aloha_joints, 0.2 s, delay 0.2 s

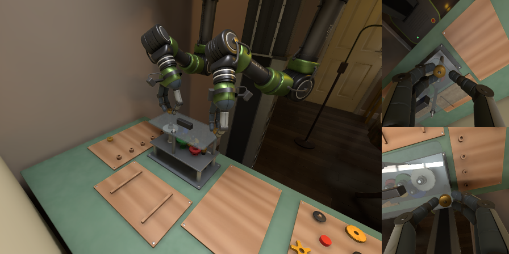R joints -4 -4 122 41 -104 116, 422 -132 168, 0 0 -100, -13 -99 0, 23, tips 0 -21 146, 12 20 147, -12 19 147. L joints -32 0 118 -39 -103 -118, 433 77 169, 0 -1 -100, 72 70 -1, 22, tips 0 15 144, 12 -27 148, -12 -21 147. Torso joints 728. Base. Camera 852 273 459, -69 -49 -53, -61 79 6
[-0.561, -0.007, 2.056, -0.688, -1.792, -2.053, 0.17, 0.000, 0.015, 0.144, 0.012, -0.027, 0.148, -0.012, -0.021, 0.147, -0.062, -0.074, 2.123, 0.710, -1.813, 2.025, 0.18, 0.000, -0.021, 0.146, 0.012, 0.020, 0.147, -0.012, 0.019, 0.147, 0.728, 0.000, 0.000, 0.000]

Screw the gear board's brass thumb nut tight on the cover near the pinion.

[-0.629, -0.046, 2.095, -0.711, -1.827, -2.011, 0.15, 0.000, 0.020, 0.146, 0.012, -0.017, 0.146, -0.012, -0.016, 0.145, -0.062, -0.076, 2.122, 0.706, -1.812, 2.022, 0.18, 0.000, -0.020, 0.146, 0.012, 0.019, 0.147, -0.012, 0.018, 0.147, 0.728, 0.000, 0.000, 0.002]
